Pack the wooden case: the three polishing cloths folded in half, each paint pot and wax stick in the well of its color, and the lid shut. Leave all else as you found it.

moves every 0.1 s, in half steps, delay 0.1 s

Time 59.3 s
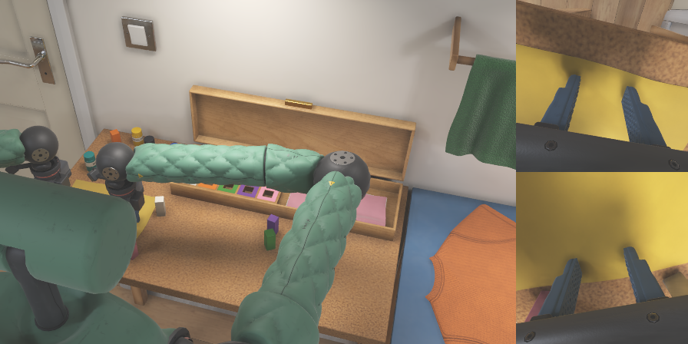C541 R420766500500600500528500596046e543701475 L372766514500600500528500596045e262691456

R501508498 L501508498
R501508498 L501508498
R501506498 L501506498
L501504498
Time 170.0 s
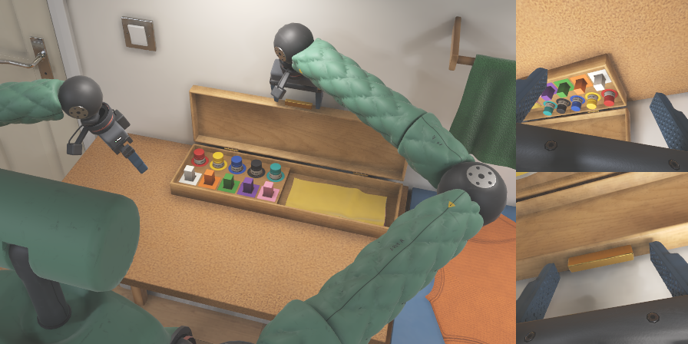C541 R524710556510594533404500528096e594677438 L425719513529593524437500578109e285678482

R505496496 L503496497
hold
R503498495 L503496497
hold
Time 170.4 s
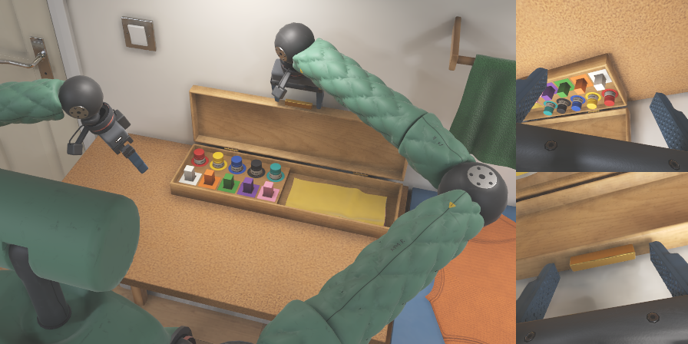C541 R524710556510594533404500528096e594677438 L425719513529593524437500578109e285678482

hold
R502500499500500500496 L501498498
R502502501
R502504501
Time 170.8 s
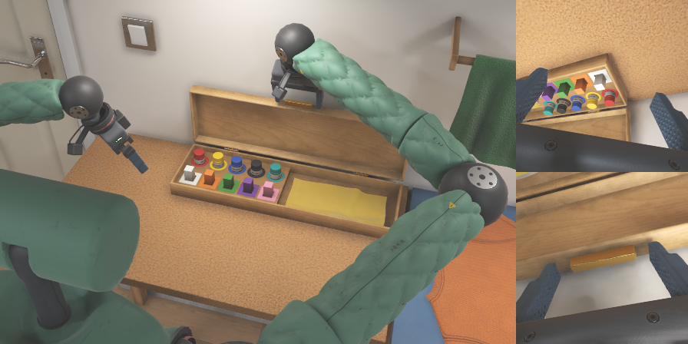C541 R524711556510594533404500528092e594677438 L425719513529593524437500578109e285678482

R502504501502500499496
R502504501
R502504501500500500496
hold
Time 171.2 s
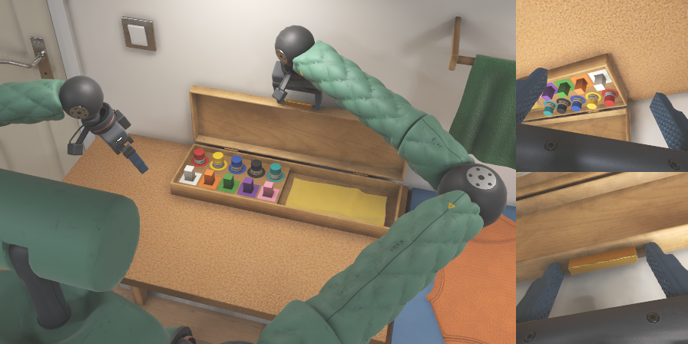C541 R525712557510594533404500528084e594678438 L425719513529593524437500578109e285678482

hold
hold
R501496498500500500495
hold
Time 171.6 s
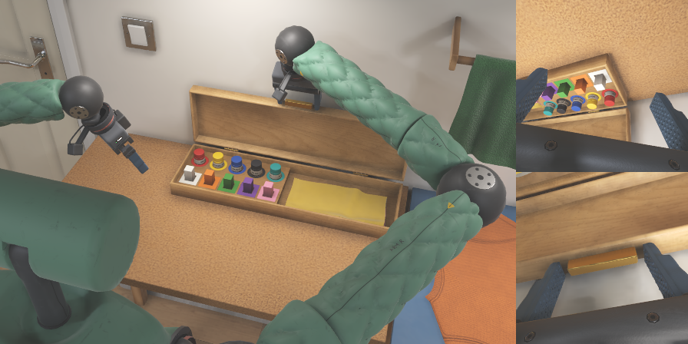C541 R525712557510594533404500528079e594678438 L425719513529593524437500578109e285678482

R501498498500500500495
hold
R501498498501500502495
R501496498
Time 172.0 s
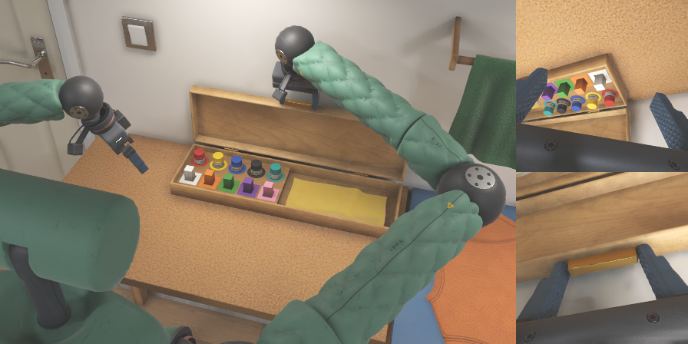C541 R525712557510594533404500528070e594678438 L425719513529593524437500578109e285678482

R501496498502500499495
hold
hold
hold
R500494492
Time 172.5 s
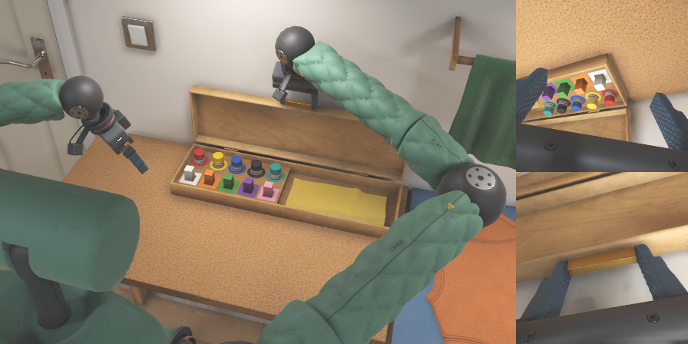C541 R525712557510594533404500528070e594678438 L425719513529593524437500578109e285678482

R500494485
R498494478504500499500
R496494472506500498500
R492494467506500498500
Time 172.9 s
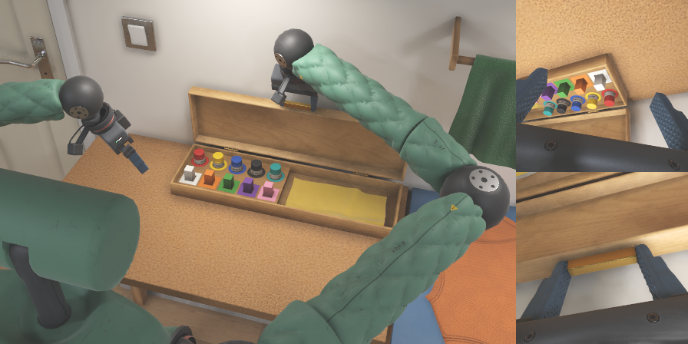C541 R524712554510593536404500528070e596678436 L425719514529593524437500578109e285678482

R491496463508502498500
R490498457510502497500
R489500453510500497500
R488504453510500497500e515504481
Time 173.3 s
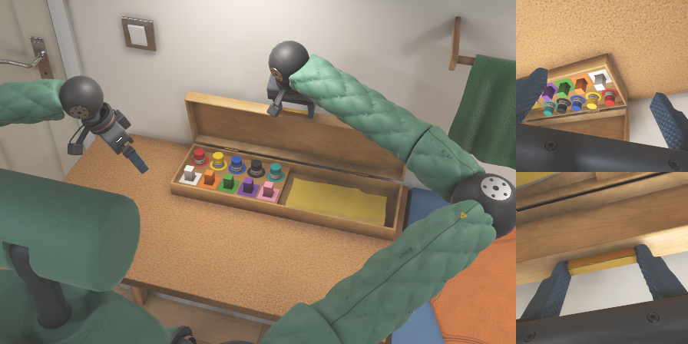C541 R522713547512590541404500528070e599679432 L425719513529593524437500578109e285678482

R489506453512502497500
R489508455512502497504
R489510455510500497500
R490514457510500497500
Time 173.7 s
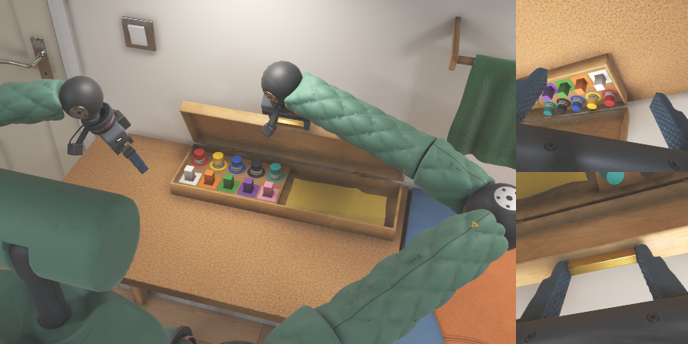C541 R519715538514586550404500528070e604680425 L425719513529593524437500578109e285678482

R489516455512500497500
R490518457512500497500
R490520459510500497500
R491520463510502497500
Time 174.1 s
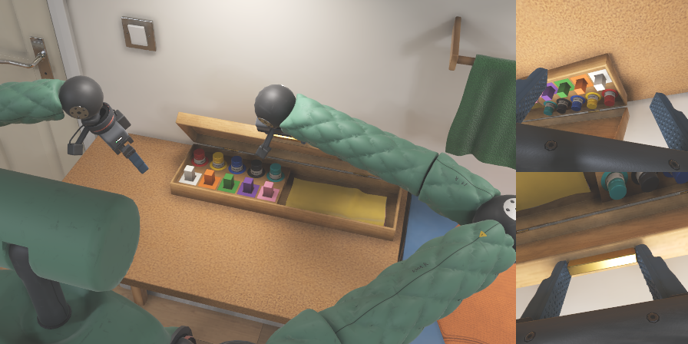C541 R516720529516580557404500528070e607683421 L425719513529593524437500578109e285678482

R492520467508502498500
R495516474508500498500
R496512478506500498500
R498506486
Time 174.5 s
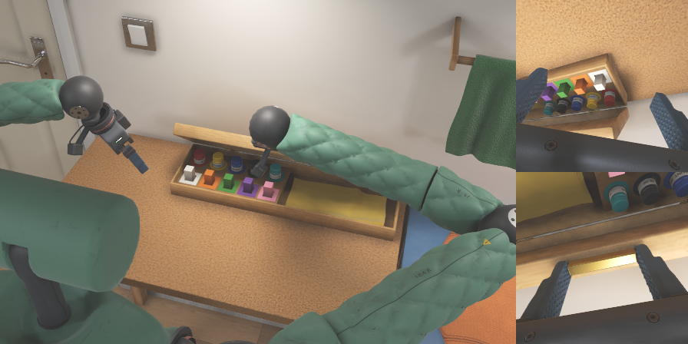C541 R515723525518577562404500528070e608685419 L425719513529593524437500578109e285678482

hold
hold
R499504490502500499500
R497512482504502499500
R495520476508502498500
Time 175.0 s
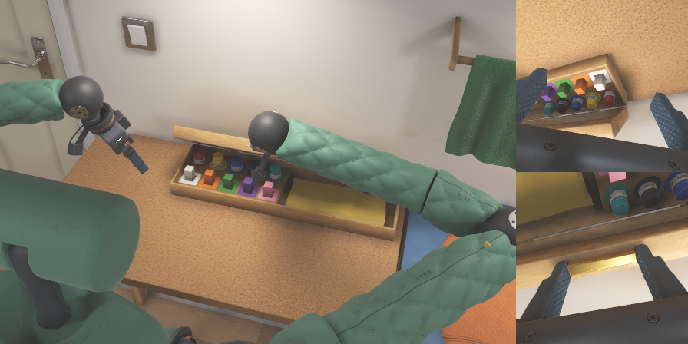C541 R515725523518576563404500528070e609687418 L425719513529593524437500578109e285678482

R495522474508502498500
R494528473510502497500
R494530473510502497500
R495532474510502497500
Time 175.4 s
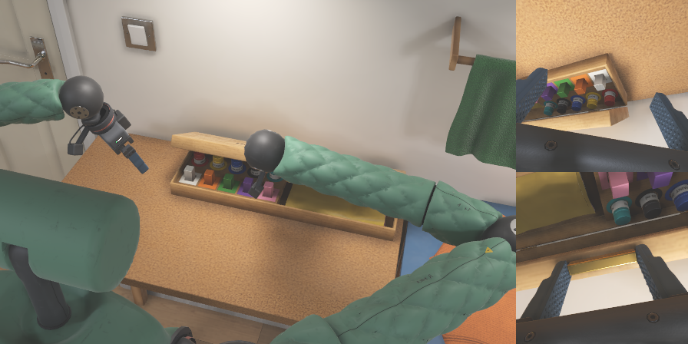C541 R513731518519571568404500528070e611691416 L425719513529593524437500578109e285678482

R495530476510502497500
R496532478510502497500
R496530480510502497500e500522500
R497532482510502497500e497520503
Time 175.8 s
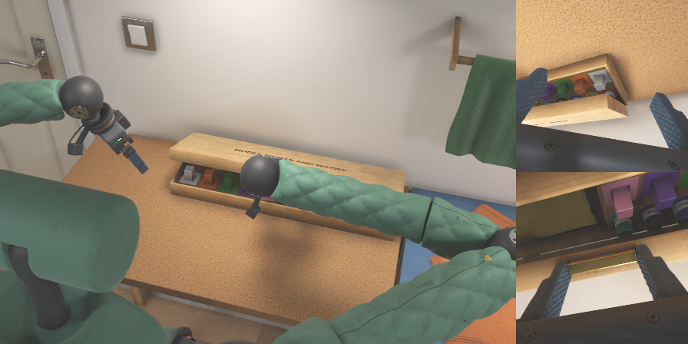C541 R512737515521566572404500528070e611695415 L425719513529593524437500578109e285678482

R497530484508502498500
R498530486508502498500
R499524488508502498500
R499522490506502498500
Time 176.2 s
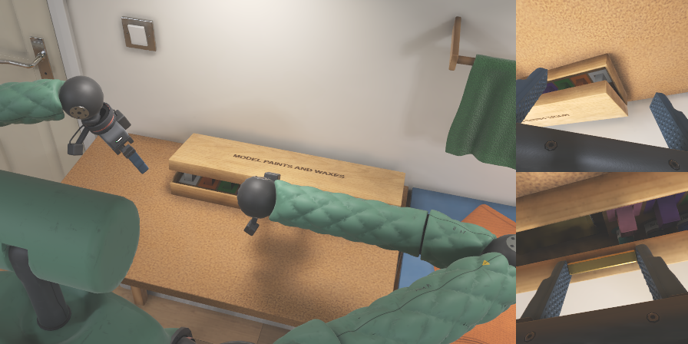C541 R511744512522561576404500528070e611699414 L425719513529593524437500578109e285678482

R500520492506502498500
R500516492
R500514494502502499500
R500510494502502499500
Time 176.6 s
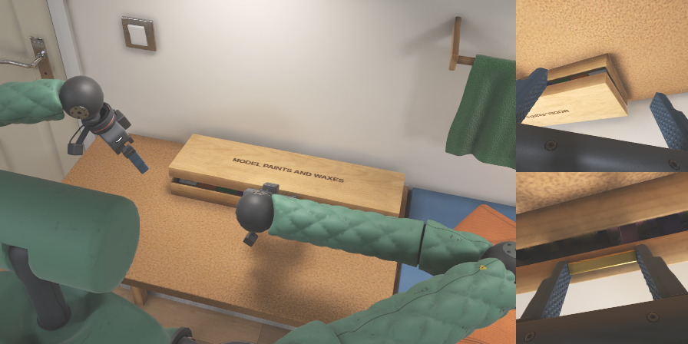C541 R511749511523557579404500528070e611703414 L425719513529593524437500578109e285678482

R501504496
hold
R501498496500502500500
hold
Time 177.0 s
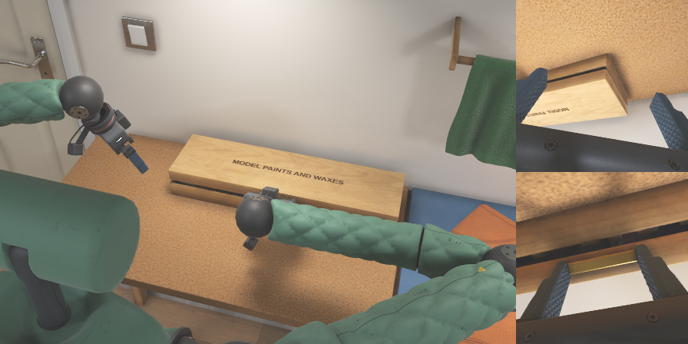C541 R511751510523556580404500528070e611704413 L425719513529593524437500578109e285678482

hold
hold
R501498498
R501502498
R501504498
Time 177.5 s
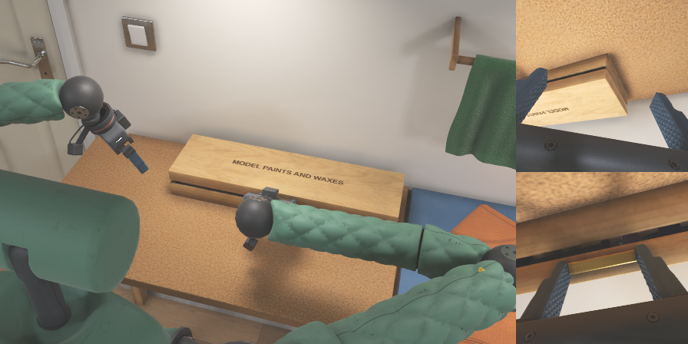C541 R511751510523555580404500528070e611704413 L425719513529593524437500578109e285678482

R501504498
R501504498
R501504498
R501502498
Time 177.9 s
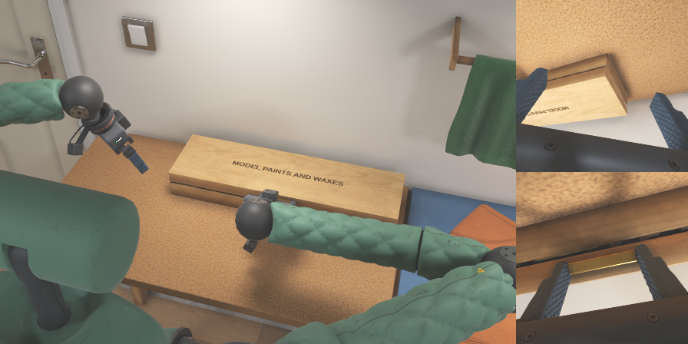C541 R511753510523555580404500528070e611705413 L425719513529593524437500578109e285678482

R501502498
R501502498
R501502498
R502500499
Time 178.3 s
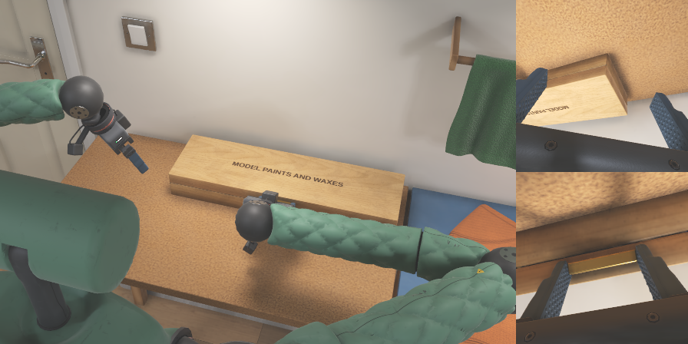C541 R511754510523555580404500528070e611706413 L425719513529593524437500578109e285678482

R502500499
R502502499
hold
R501498498500500500500
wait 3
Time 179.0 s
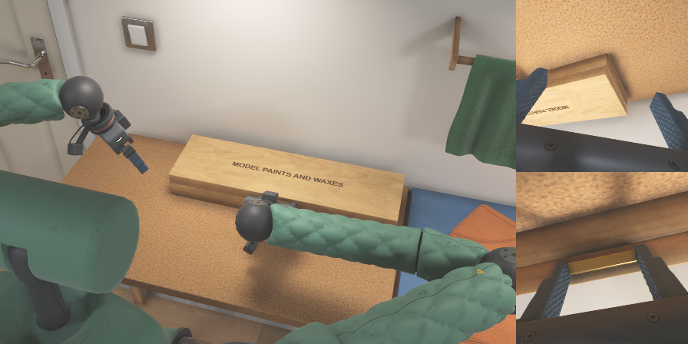C541 R511754510523555580404500528070e611706413 L425720514529593524437500578109e285679482

hold
hold
R502498499500502500518
hold
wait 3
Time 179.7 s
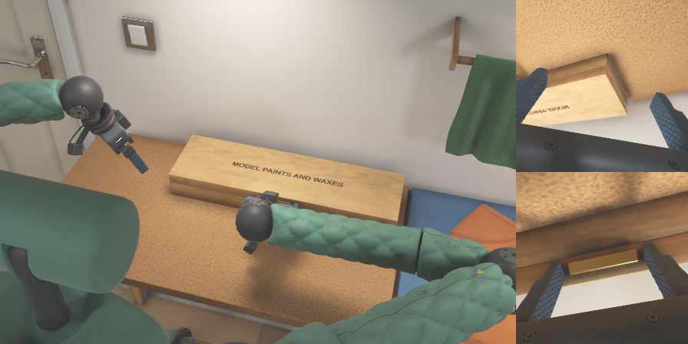C541 R511754510523556580404500528088e611706413 L425719513529593524437500578109e285678482

hold
hold
hold
R497486484496500501505
R495476470492500502512
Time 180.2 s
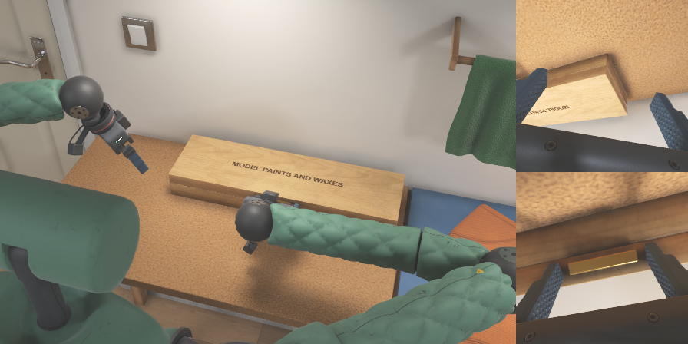C541 R511754510524556580404500528088e611706414 L425719513529593524437500578109e285678482

R498462457487500504500
R506454450483500505507
R519446451479500506500
R530448452477500507500
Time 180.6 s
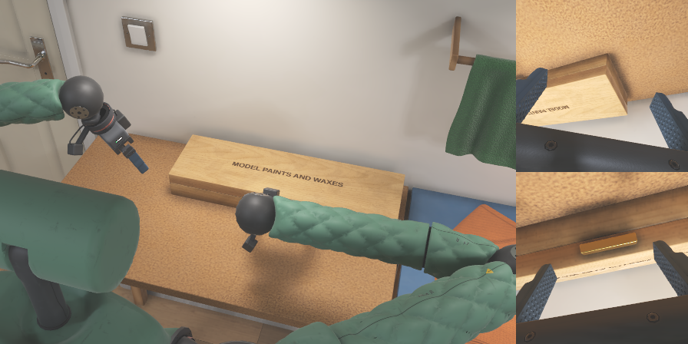C541 R512745500521566572404500528103e614699408 L425719513529593524437500578109e285678482

R537448456475500507500
R539446455475500507504
R540446457475500507500
R542446457475500507500
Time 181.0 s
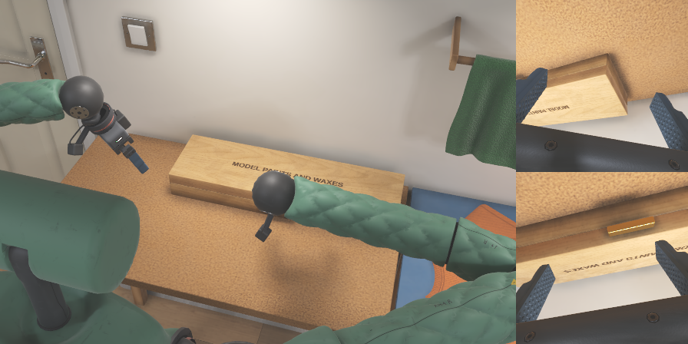C541 R519736492518577561404500528107e618692400 L425719513529593524437500578109e285678482

R538450460477500507500
R534456465481500506503
R525464472483500505500e507478473
R517474480488500503500
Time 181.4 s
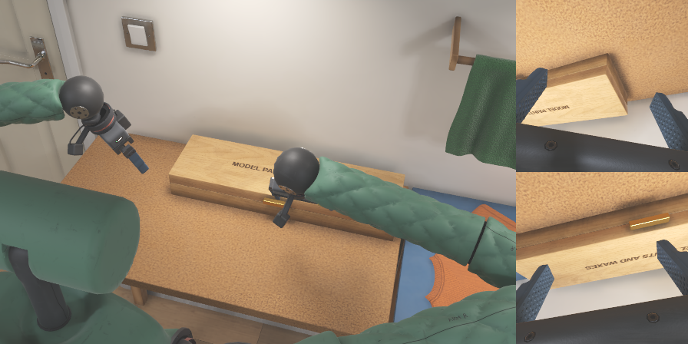C541 R526726485514586549404500528110e622686388 L425719513529593524437500578109e285678482

R509484489494500500500
hold
hold
hold
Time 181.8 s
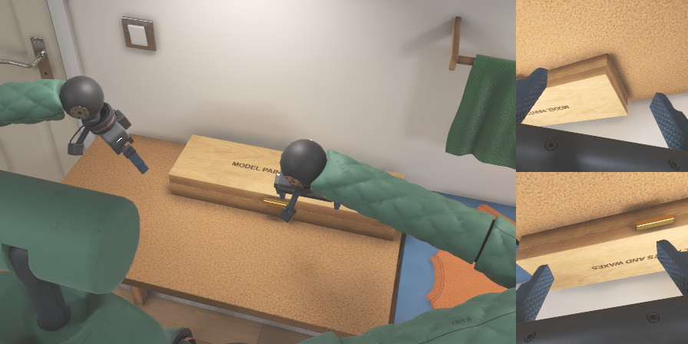C541 R528724483514588545404501528110e623683385 L425719513529593524437500578109e285678482

hold
hold
R498498499
hold
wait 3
